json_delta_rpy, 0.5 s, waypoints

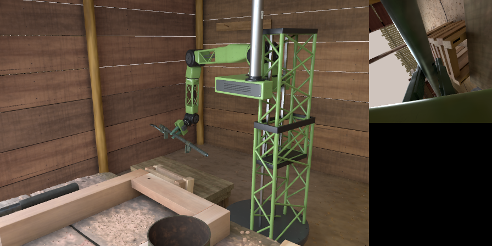R 782 106 603, -15 90 -41, -5 -42 -91, 23. Base. Camera -999 1293 1260, 78 -57 -25, -60 -80 -2

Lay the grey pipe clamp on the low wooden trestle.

{"arm": {"position": {"x": -32.7, "y": -40.8, "z": -194.8}, "rotation": {"roll": -8.9, "pitch": 1.5, "yaw": 15.0}, "grip": 0.00}, "base": {"forward": -0.1, "left": 0.0, "turn_left": 0.0}}
